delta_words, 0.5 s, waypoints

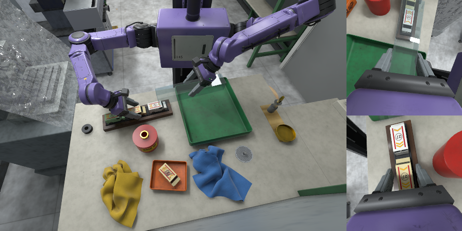R -188 628 391, 57 81 16, 26 0 -96, 60. L 58 552 456, -57 81 -16, -26 0 96, 62. Base. Camera 683, -2 87 50, 100 2 0

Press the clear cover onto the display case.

R left 38 up 57 near 11 tipaway 0 L left 22 down 2 near 6 tipaway 0 close 10 B500500499
